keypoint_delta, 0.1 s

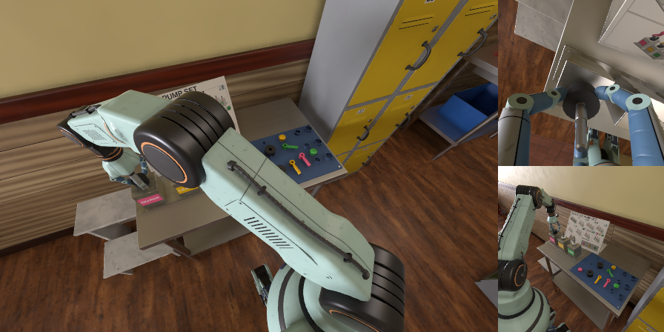R -376 570 317, 0 100 1, 97 0 26, 43, tips 0 -29 146, 26 15 146, -26 15 146. Base. Head -21 57. Camera 703, 0 84 55, 100 0 0

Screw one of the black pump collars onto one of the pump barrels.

R501501500509500525486500475t500499500i501501500m499500500 B500500500
